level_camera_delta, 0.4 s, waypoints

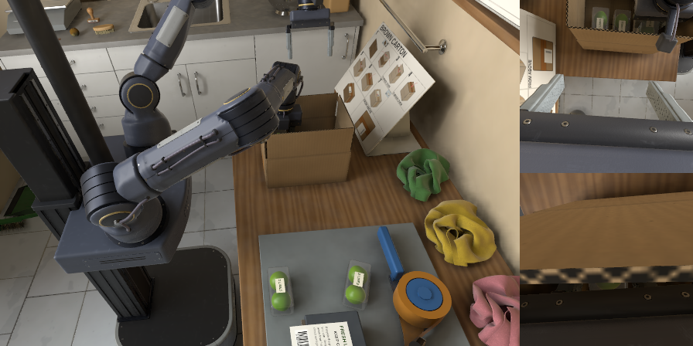R 30 703 839, -7 100 -1, 99 7 9, 52. L 129 504 1008, 2 93 -38, -100 0 -7, 110. Base. Camera 1657, -3 71 71, 100 5 0

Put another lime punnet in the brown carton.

R500500500500500500515 L500500500 B500500500
